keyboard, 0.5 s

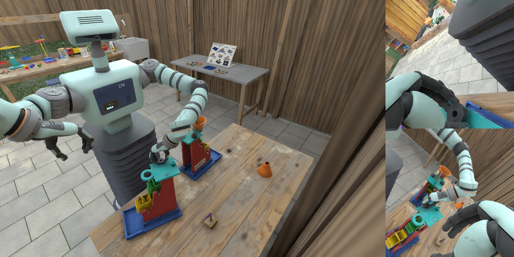R -305 307 331, -8 100 5, 75 3 66, 34, tips 13 16 104, 20 63 105, 6 62 105. L -153 562 542, -1 100 -2, 100 1 0, 24, tips 14 -20 105, 20 -57 105, 5 -56 106. Base. Camera 867, -2 59 81, 100 3 0

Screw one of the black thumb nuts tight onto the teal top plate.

L> w1 e1 z18 thumb 0 9 0 index -1 -12 0 middle 0 -13 0
